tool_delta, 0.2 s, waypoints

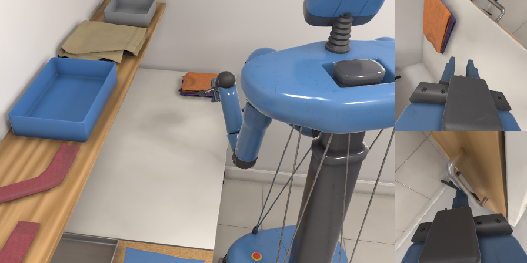R 240 1419 1906, -50 79 36, -64 -62 45, 0. L 95 1194 1791, -17 76 62, 19 65 -74, 30. Base. Camera 2083, 1 62 79, 100 -2 0

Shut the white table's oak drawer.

R504504501500500500500 L499500500 B500500500
